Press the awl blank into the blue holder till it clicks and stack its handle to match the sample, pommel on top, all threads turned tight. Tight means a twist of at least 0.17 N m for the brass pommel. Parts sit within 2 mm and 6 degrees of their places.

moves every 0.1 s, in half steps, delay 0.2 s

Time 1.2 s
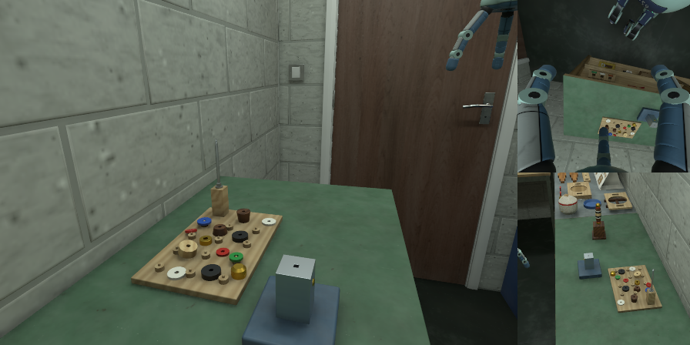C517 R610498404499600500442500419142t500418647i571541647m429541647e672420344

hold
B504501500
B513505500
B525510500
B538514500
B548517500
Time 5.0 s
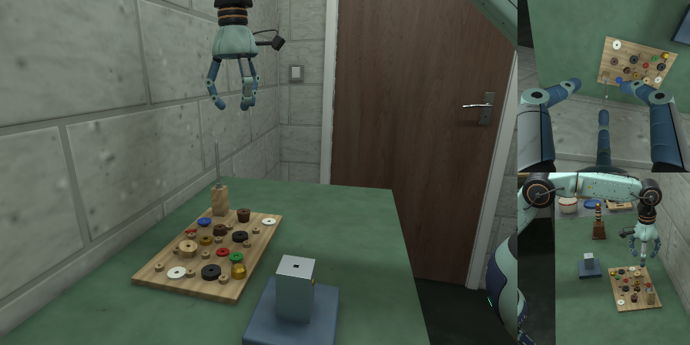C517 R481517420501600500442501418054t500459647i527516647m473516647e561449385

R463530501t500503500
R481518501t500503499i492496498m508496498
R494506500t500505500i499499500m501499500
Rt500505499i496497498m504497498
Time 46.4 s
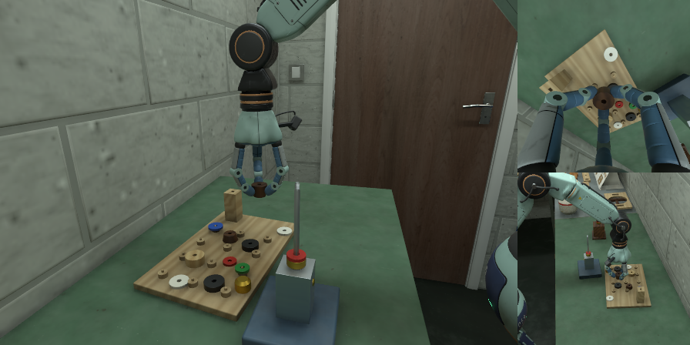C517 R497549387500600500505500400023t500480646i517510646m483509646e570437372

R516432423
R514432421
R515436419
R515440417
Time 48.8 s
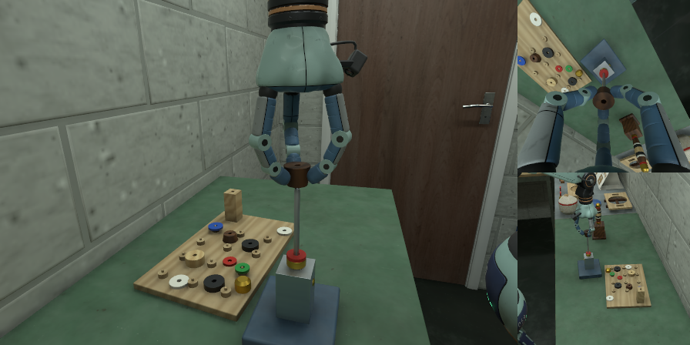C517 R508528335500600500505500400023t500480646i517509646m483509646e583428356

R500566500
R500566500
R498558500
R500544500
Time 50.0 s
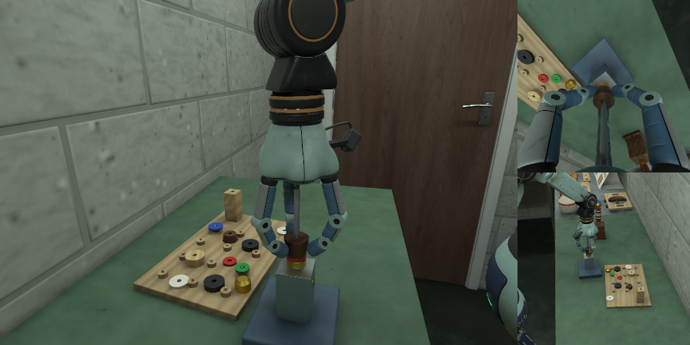C517 R508550335500600500505500400031t500476646i520511646m480511646e574433354

Rt500499500i501501500
Rm499501500
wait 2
R500478500
R500454500
R500434500
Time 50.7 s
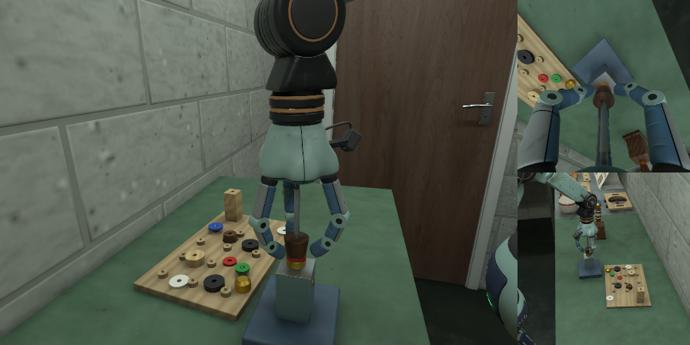C517 R508550335500600500505500400037t500474646i523513647m477513646e575433355

R500418500
R501410504
R501414513i499500500m501500500
R501436537t500503499i495497498m505497498
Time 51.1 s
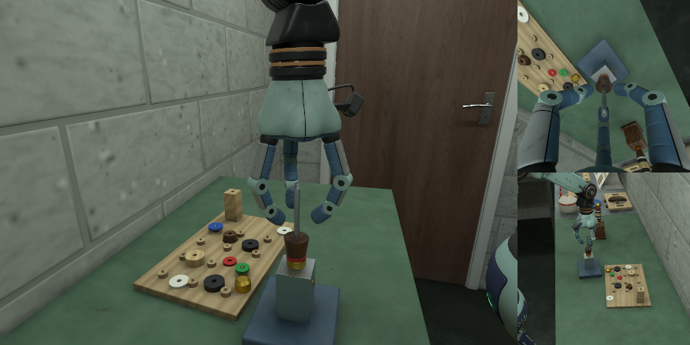C517 R508534335500600500505500400037t500474646i523513647m477513646e583428356

R502464565t500499500i499500500m501500500
R501498585t500503500i496498499m504498499
R501526593500502500500t500505499i493496498m506496498
R501546593t500499501i501501501m499501501
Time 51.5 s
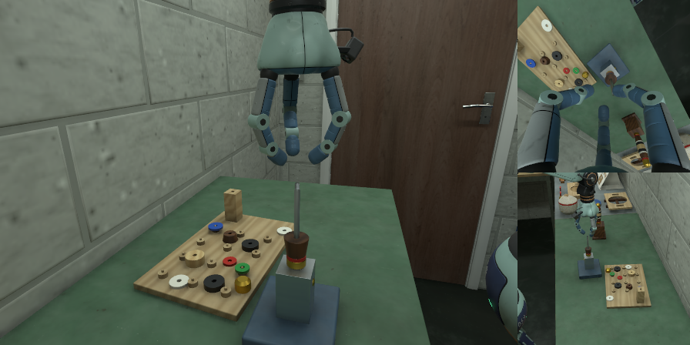C517 R508522346500600500505500400033t500474646i520512646m480512646e588426360

R503558585t500498501i504502501
R502564581502502499500
R502568581
R500570581500502500500m499500500
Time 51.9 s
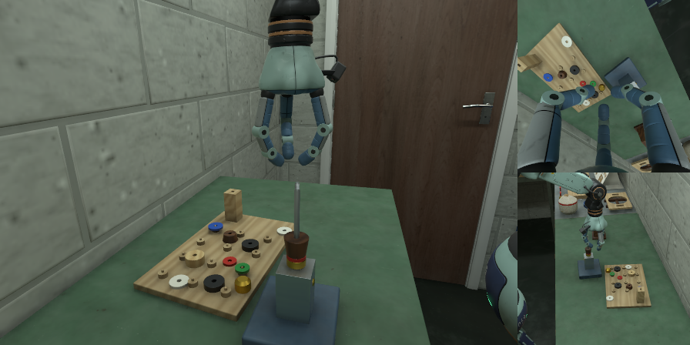C517 R509533366500600499504499400032t500475647i520512646m480512646e584428365

R501572577
R502574573502502500500
R503576569
R502574556
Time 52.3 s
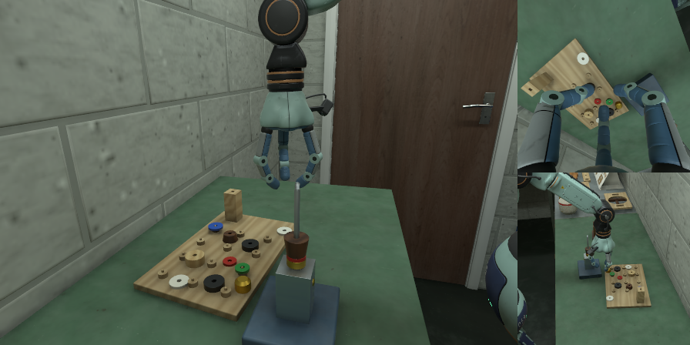C517 R509548383501600499503499400034t500475647i522513646m479512647e576434372

R500568539
R500556523
R500544508
R500524502
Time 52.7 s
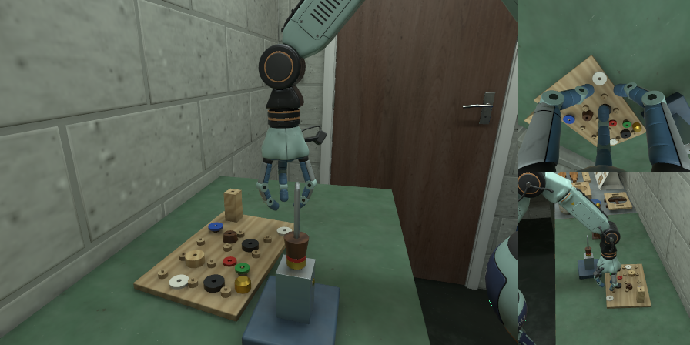C517 R509564394501600499502499400034t500475647i522513646m479512647e568440378

hold
hold
hold
R500512500
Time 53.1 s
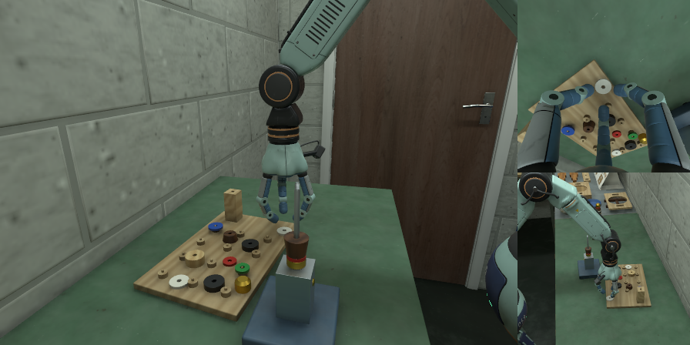C517 R509568395501600500502500400034t500475647i522513646m479512647e566442378

R500526500
R500530500
R500526500
R500520500
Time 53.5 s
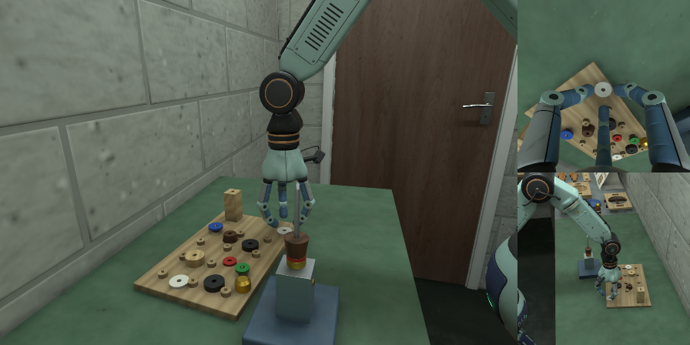C517 R509573395501600500502500400034t500475647i522513646m479512647e564444379

R500514500
hold
R500502500
Rt500505500i496498500m504498500
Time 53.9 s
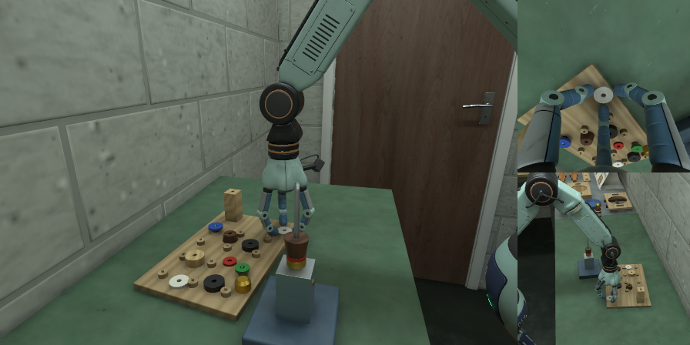C517 R509576395501600500502500400034t500475647i522513646m479512647e562445380

hold
Rt500506500i496498500m504498500
Rt500505500i496498500m504497500
Rt500501500i496498500m504497500
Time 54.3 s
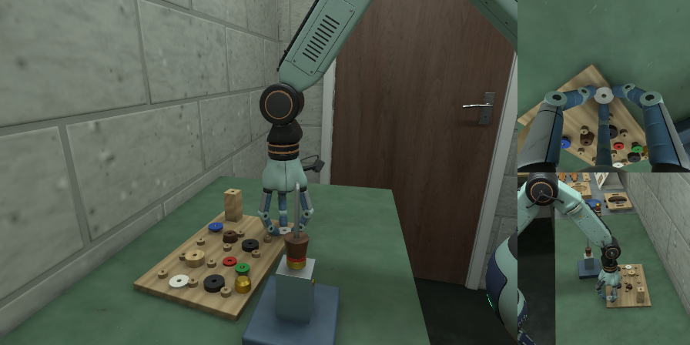C517 R509576395501600500502500400026t500480647i519511647m482511647e562445380

Rt500503498i497498498m504498498
Rt500506497i493496496m507496496
hold
Rt500506498i494497498m506496497
Ri493496498m506496498
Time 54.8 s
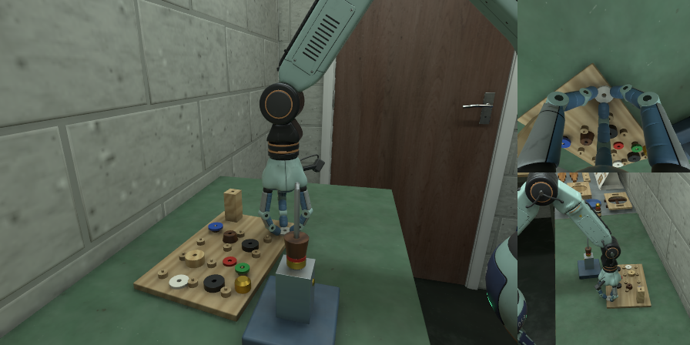C517 R509576395500600500502500400018t500484645i516509645m485508645e562445380

Rt500505499i492496497m507496497
Rt500506498i491495496m508495496
R500500500t500507497i490495495m510495495
R500494500i489494494m511494494
R500482500t500508496i488493494
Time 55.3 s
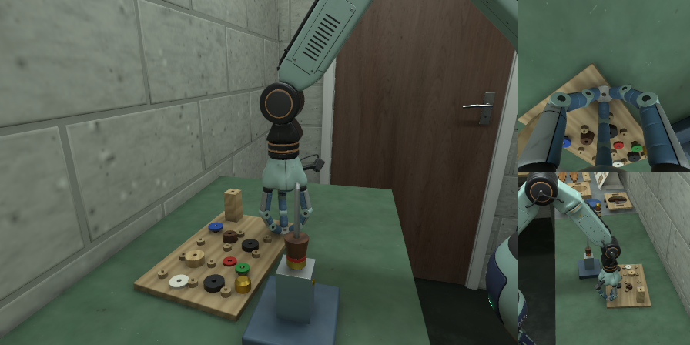C517 R509575395501600500502500400017t500485646i516509646m486508646e562445380

R500470500t500509495i487493493m512493493
R499454496t500510495i486493492m513492492
R499440489t500511495i484493492m514491492
R499428473t500511494i483492491m515490491
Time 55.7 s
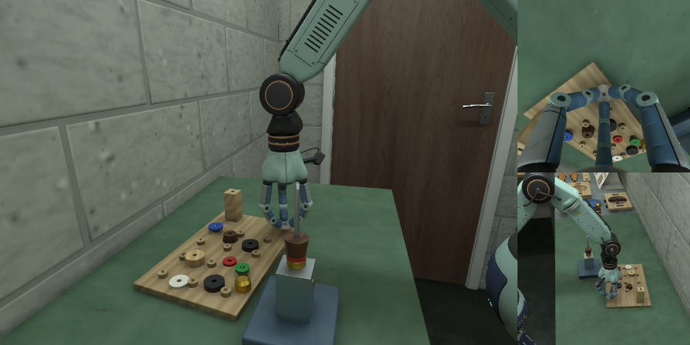C517 R509569394500600500502500400016t500485645i516507646m487509645e566442378

R499422456t500512494i482492490m516490490
R498424442
R498428434
R497430431
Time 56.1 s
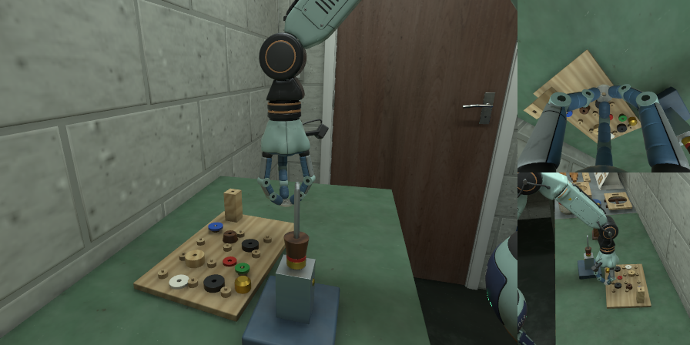C517 R509553386500600500502500400016t500485646i516507646m487509645e575434372

R497430431
R495430431
R496432429
R496434427498502500500
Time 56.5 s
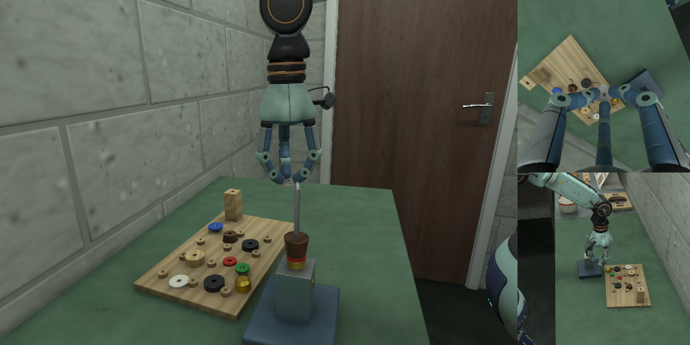C517 R508537370500600501502501400016t500485645i516507646m487509645e583429366

R497438425
R498448419
R497458415
R496474420
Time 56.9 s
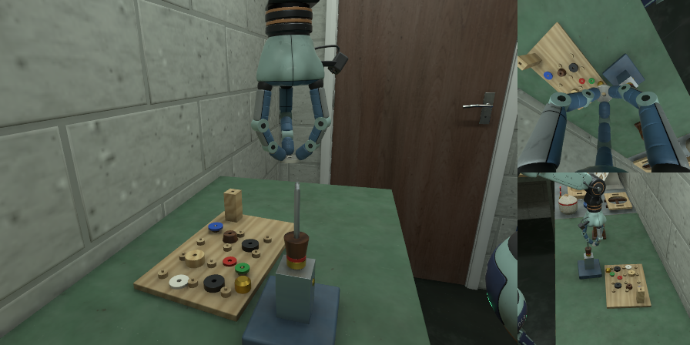C517 R508523353500600500501500400016t500485645i516507646m487509645e588427361

R496486429
R495494445500500500500
R498500460
R499502479
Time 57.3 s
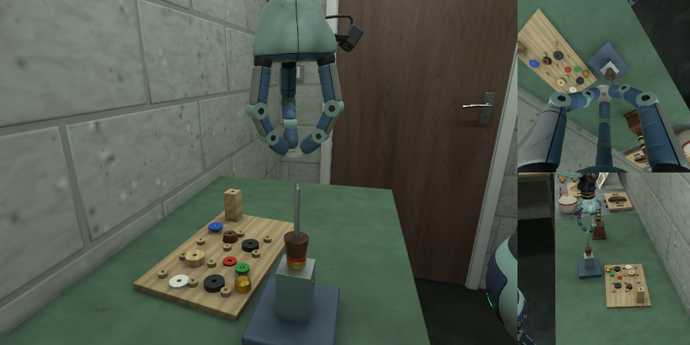C517 R507519337500600500501500400016t500485646i516507646m487509645e586427357

R500500494
hold
hold
R504518501500500498500
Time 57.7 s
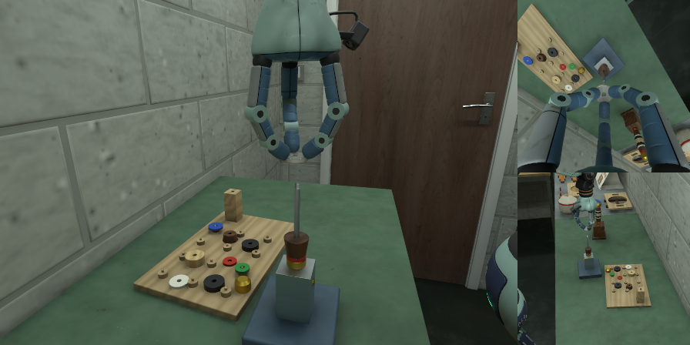C517 R507519335500600500501500400016t500485645i516507646m487509645e586427357

R508534502503500497500
R505532503
R502522500
R500518500
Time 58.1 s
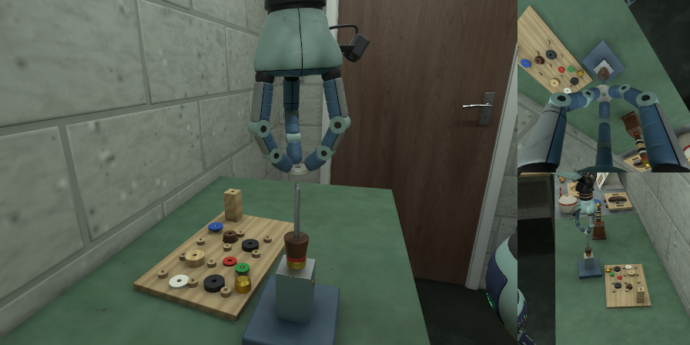C517 R508525335502600502501501400016t500485646i516507646m487509645e584428356

R500520500
R500532500
R500546500
R500558500
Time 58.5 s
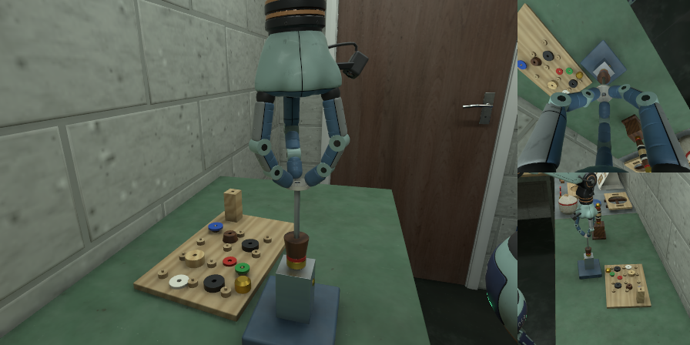C517 R508530335502600501501501400016t500485645i516507646m487509645e582429356

R500560500
R500550500
R500536500
R500518500t500507496i487495493m510493494
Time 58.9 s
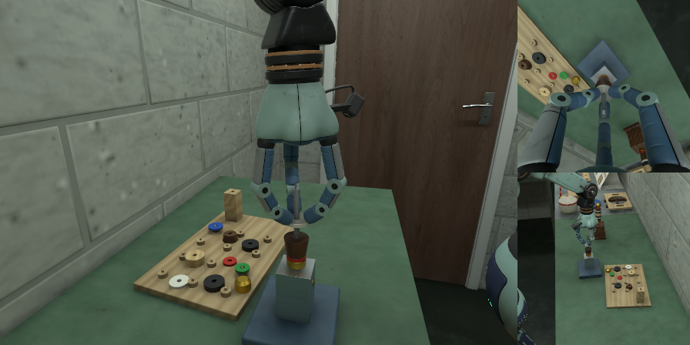C517 R508542335502600501501501400016t500485645i516507646m487509645e577431355

Rt500498499i497500498m501498498
Rt500492501i504504501m494502501
Rt500491501i505505501m493503501
R500500500t500493502m492504502
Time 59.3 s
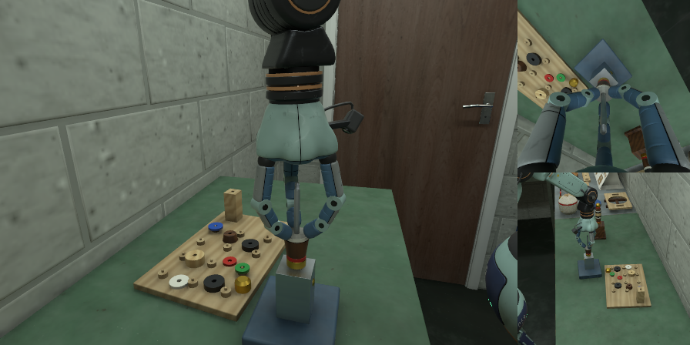C517 R508544335502600501501501400018t500483645i516508645m486509645e576432354

Rm496502501
hold
hold
hold
R500478500
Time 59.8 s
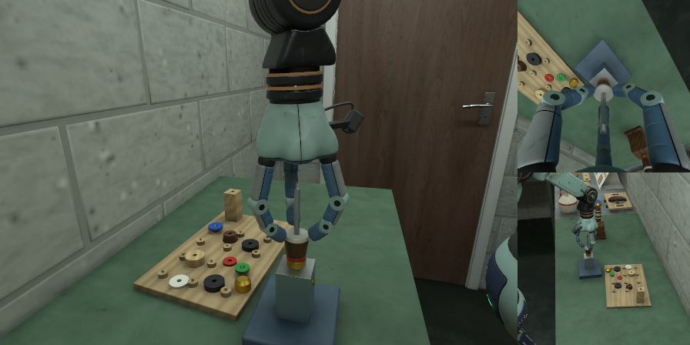C517 R508544335502600501501501400032t500476647i521512647m479512647e576432354

R500456500
R500436500
R500422502i501500500
R497422514
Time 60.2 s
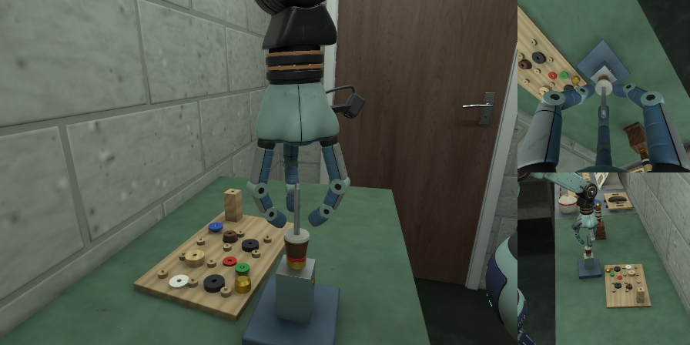C517 R508536335501600501501501400032t500476647i521512647m479512647e580430355

R490434530t500497500i503501500m497502500
R479464557
R472496577500498500500t500496500i503502500m497502500
R470528585
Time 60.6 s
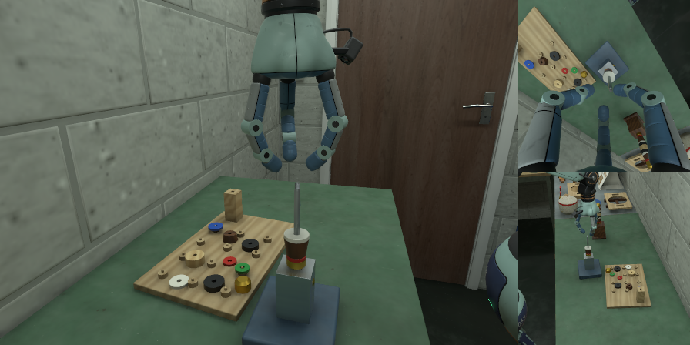C517 R506522342501600501501501400036t500474647i523513647m477513647e584428358

R471550581500498500500
R473566574
R474574568500498502500
R477580564
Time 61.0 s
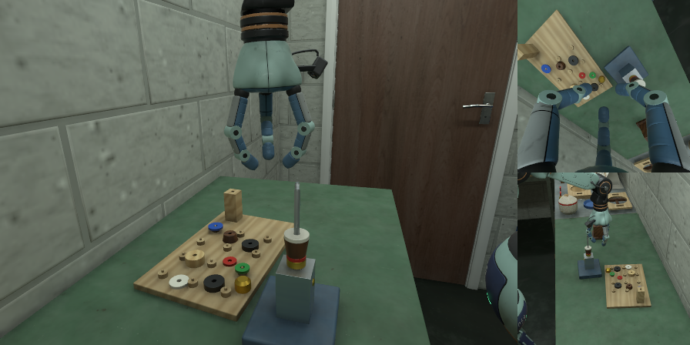C517 R499532360502600501503500400041t500471647i525514647m476514647e577432363

R478582562500498502500
R479582559
R480582553501498502500
R485580544
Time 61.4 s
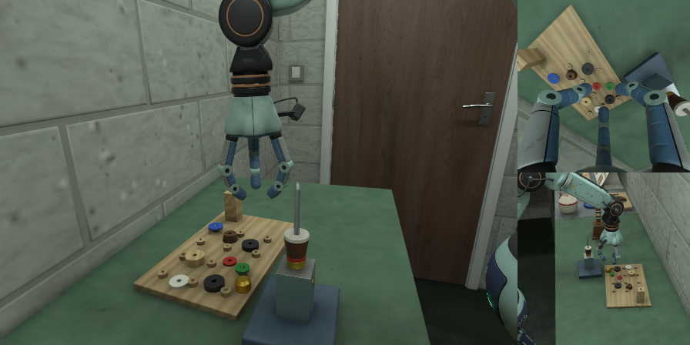C517 R494549373501600499504499400041t500471647i525514647m476514647e566439368

R490572530
R494560517
R499544506
R500522500500500502500
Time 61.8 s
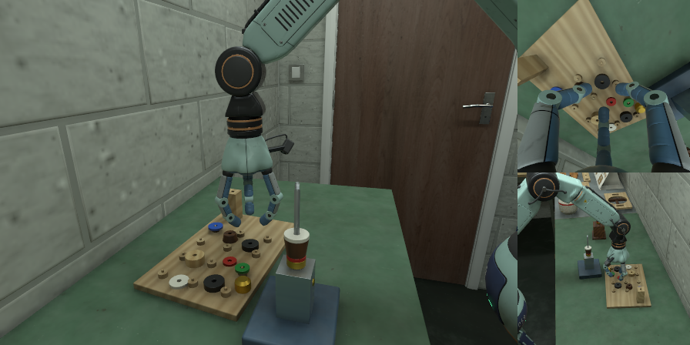C517 R492565381501600500505500400041t500471647i525514647m476514647e558447372

R500506500
hold
hold
R500514498
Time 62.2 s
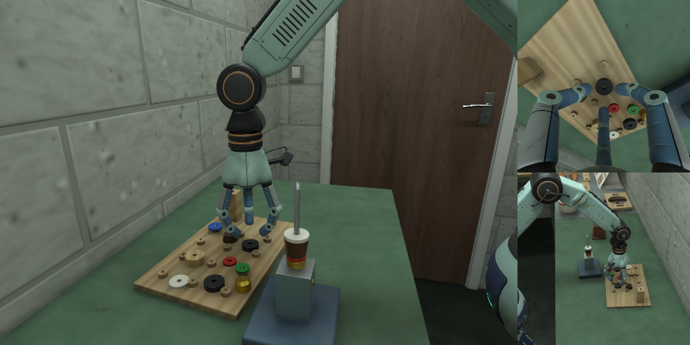C517 R492568381500600500505500400041t500471647i525514647m476514647e557448372

R501526496
R500530498
R500528500
R500522500
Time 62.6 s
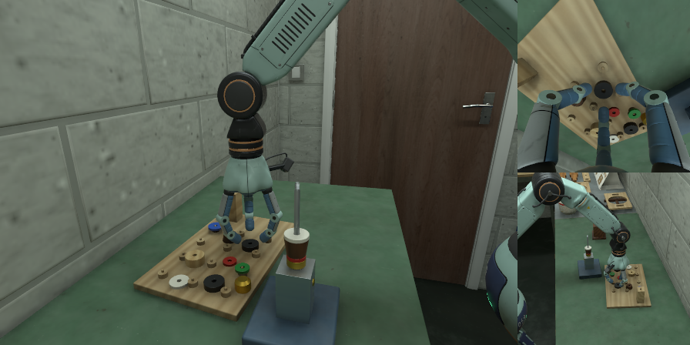C517 R492573380500600500505500400041t500471647i525514647m476514647e555450373

R500516500
hold
hold
Rt500506500i495497500m504497500
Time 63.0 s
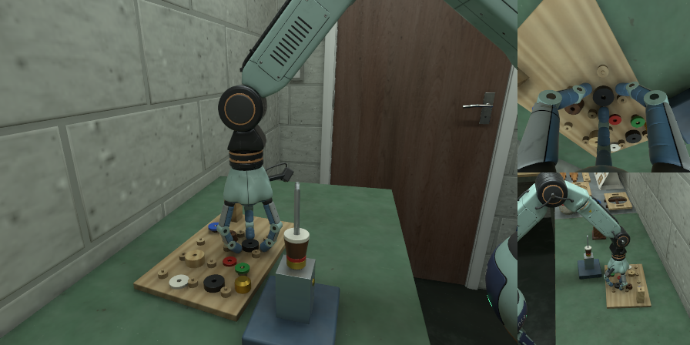C517 R492576380500600500505500400041t500472647i525514647m476514647e553452373

hold
Rt500506500m504497500
Rt500506500i495497500m504498500
Rt500504500i495497500m502499500
Rt500503498i496498498m504498498
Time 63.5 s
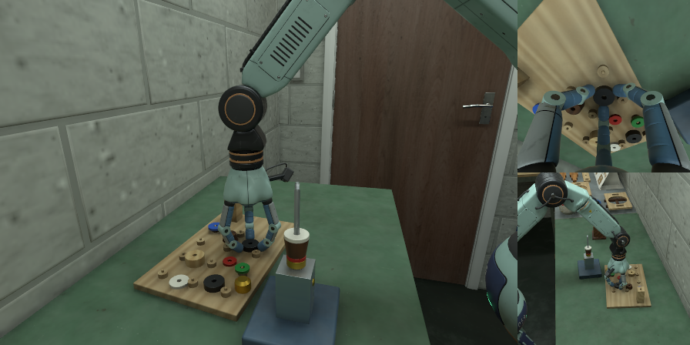C517 R492576380500600500505500400031t500477647i521512647m479512647e553452373

R500502498t500506497i492495496m508495496
Rt500509495i489493493m512493494
Ri489494495
hold
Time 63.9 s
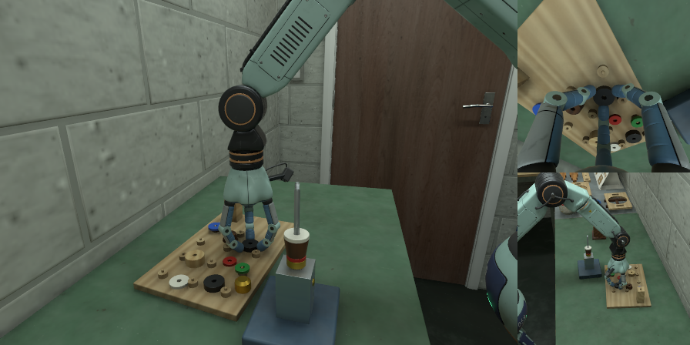C517 R492576380500600500505500400028t500478647i519511647m480511646e553452373

hold
R500496500t500508497i490493495
R500490500
R500480500
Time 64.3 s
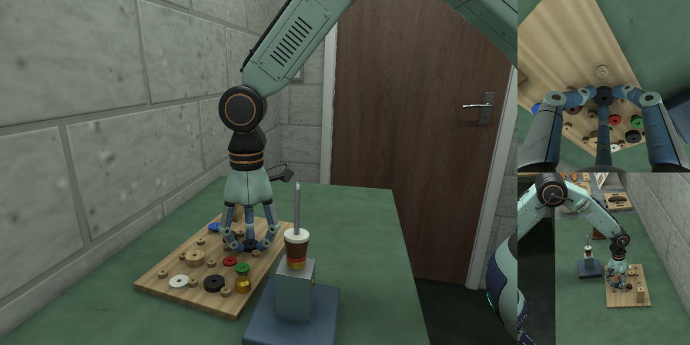C517 R492576380500600500505500400028t500479646i518511646m480511646e553452373

R500470500
R501452496
R504436491
R510424478
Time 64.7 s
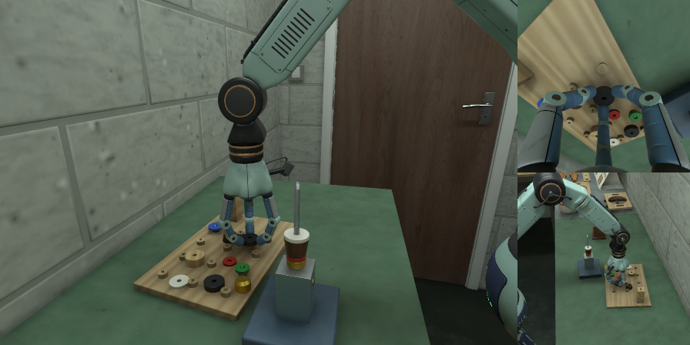C517 R492571380500600500505500400028t500479646i519511646m480511646e557448372

R511416464
R514416452
R518418445
R521418443
